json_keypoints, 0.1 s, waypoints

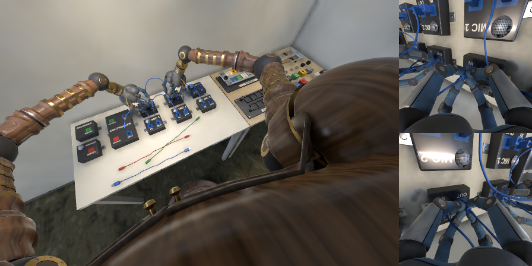R 770 -151 80, 5 48 -88, 68 62 38, 13, tips 0 -14 176, 20 -3 178, -3 19 178, -13 0 176. L 769 3 79, 1 -55 -83, -73 56 -38, 16, tips 0 15 176, 19 3 178, -2 -20 178, -14 0 176. Base. Camera 97 -31 759, 42 -22 -88, -46 -89 0
{"right": {"points": [764.1, -208.9, 185.3, 758.5, -161.8, 73.8, 781.4, -141.0, 86.5], "thumb": [0.0, -14.2, 176.0], "index": [19.7, -3.0, 177.7], "middle": [-2.8, 18.9, 177.9], "ring": [-12.7, -0.2, 175.7]}, "left": {"points": [768.1, 69.5, 179.4, 756.0, 13.5, 72.5, 782.3, -6.8, 86.1], "thumb": [0.0, 15.3, 175.9], "index": [19.2, 2.6, 177.8], "middle": [-2.5, -20.3, 177.6], "ring": [-13.9, 0.4, 175.6]}, "base": [0.0, 0.0, 0.000]}

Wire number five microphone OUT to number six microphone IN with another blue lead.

{"right": {"points": [764.0, -207.3, 184.4, 763.0, -157.2, 74.9, 777.1, -144.4, 82.5], "thumb": [0.0, -14.8, 176.7], "index": [14.2, 0.4, 175.1], "middle": [0.2, 13.6, 175.5], "ring": [-12.5, -0.1, 175.2]}, "left": {"points": [767.7, 68.1, 178.2, 761.1, 9.1, 73.3, 776.9, -3.1, 81.4], "index": [13.5, -0.3, 175.0], "middle": [0.3, -15.0, 175.1], "ring": [-12.6, 0.2, 175.0]}, "base": [0.1, -0.3, 0.000]}
